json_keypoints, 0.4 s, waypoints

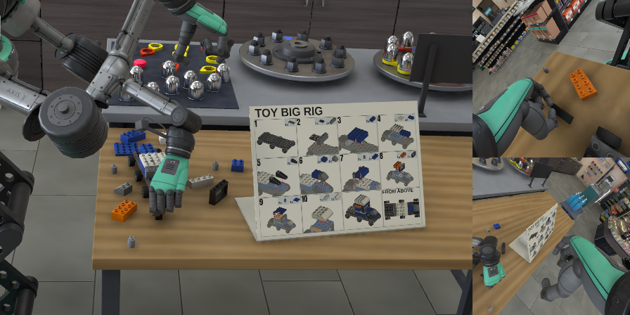R 500 -131 416, 0 0 -100, 96 29 0, 36, tips 15 12 112, 15 82 114, 6 43 74, -10 40 66, -21 39 59. L 436 -45 15, 0 1 -100, 38 92 1, 0, tips 17 -35 106, 19 -54 108, 7 -44 70, -10 -41 62, -21 -40 56. Base. Camera 344 -1588 969, 14 88 -46, 99 -12 8
{"right": {"points": [499.8, -131.2, 536.4, 473.0, -138.9, 416.4, 526.7, -122.6, 416.5], "thumb": [15.5, 11.5, 112.2], "index": [15.2, 81.9, 113.5], "middle": [6.0, 43.5, 74.3], "ring": [-9.7, 40.2, 65.9], "little": [-21.2, 39.0, 59.3]}, "left": {"points": [435.4, -46.0, 135.5, 439.4, -35.7, 15.6, 431.7, -54.2, 15.4], "thumb": [17.3, -34.7, 106.4], "index": [18.8, -54.2, 107.7], "middle": [6.7, -43.6, 70.1], "ring": [-9.6, -40.7, 62.1], "little": [-20.9, -39.7, 56.2]}, "base": [0.0, 0.0, 0.000]}

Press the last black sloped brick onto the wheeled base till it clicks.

{"right": {"points": [499.5, -131.5, 536.6, 472.8, -139.6, 416.4, 527.5, -122.6, 416.8], "thumb": [15.4, 11.5, 112.2], "index": [15.2, 81.5, 112.9], "middle": [6.1, 43.7, 73.4], "ring": [-9.8, 40.6, 65.7], "little": [-20.8, 38.6, 58.8]}, "left": {"points": [436.1, -45.2, 151.2, 439.4, -35.7, 31.2, 431.7, -54.2, 31.2], "thumb": [17.3, -37.1, 105.4], "index": [18.8, -52.7, 107.0], "middle": [6.6, -43.5, 69.9], "ring": [-9.7, -40.8, 61.8], "little": [-20.5, -39.5, 55.7]}, "base": [-0.1, -0.2, 0.000]}
